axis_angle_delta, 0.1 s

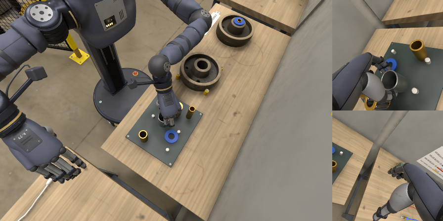R 462 -440 1112, 0 0 -100, 100 0 0, 96, tips 15 -12 123, 21 106 124, 4 106 125, -13 107 122, -28 104 102. L 536 -135 915, 0 0 -100, -90 43 0, 47, tips 15 -14 125, 24 -76 126, 6 -76 126, -10 -40 66, -21 -39 60. Camera 689 -343 1581, -23 32 -92, 74 67 5

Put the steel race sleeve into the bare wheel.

right position: 0.0 0.0 0.0
left position: 0.0 0.0 0.0; gripper: 3.1; thumb: 0.1 -0.4 -0.1; index: 0.0 0.2 -0.1; middle: 0.0 0.2 -0.1; ring: 0.0 0.0 0.0; little: 0.0 0.0 0.0
